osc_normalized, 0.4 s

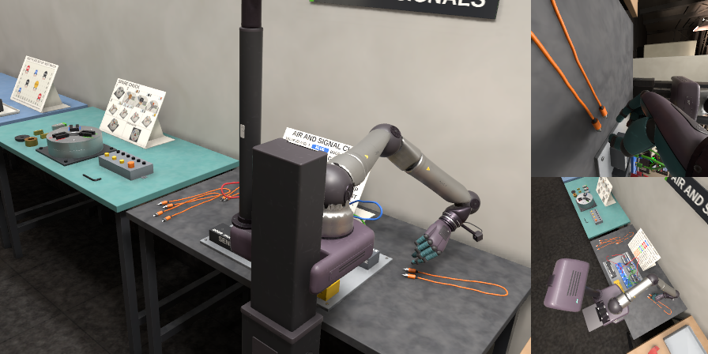R 449 -77 856, -31 62 -73, -90 -44 0, 13, tips 15 27 124, 15 67 125, 6 43 74, -10 40 66, -22 39 59. Base. Camera -896 -665 1726, 68 62 -40, 68 -73 2

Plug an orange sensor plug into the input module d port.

[-0.018, 0.045, -0.157, 0.175, 0.081, -0.016, 0.95, 0.003, 0.059, -0.016, 0.009, -0.057, -0.013, 0.005, 0.000, -0.007, 0.000, -0.001, -0.008, 0.002, 0.001, -0.007, 0.000, 0.000, 0.000]
